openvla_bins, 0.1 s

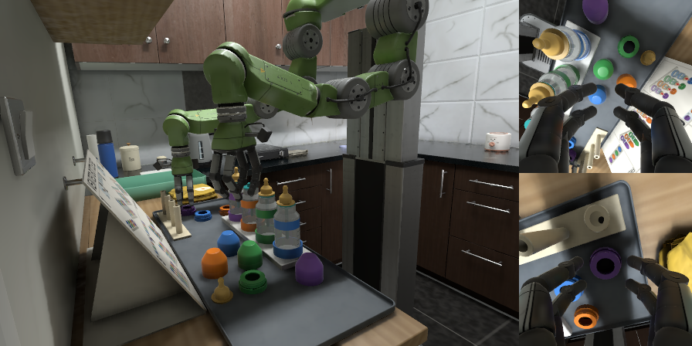R -249 89 1024, 5 97 22, -21 -20 96, 57, tips 18 -37 147, 18 36 146, -18 36 146, -18 -36 147. L -45 39 649, 6 97 24, -61 23 -76, 23, tips 18 20 146, 18 -19 147, -18 -20 147, -18 20 147. Base. Camera 354, -5 -97 -22

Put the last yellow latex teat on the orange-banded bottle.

128 128 128 128 128 128 115 128 128 128 128 128 128 128 128 128 128 128 128 120 152 113 129 146 132 47 128 128 128 128 128 128 128 128 128 128 128 128 128 128 128
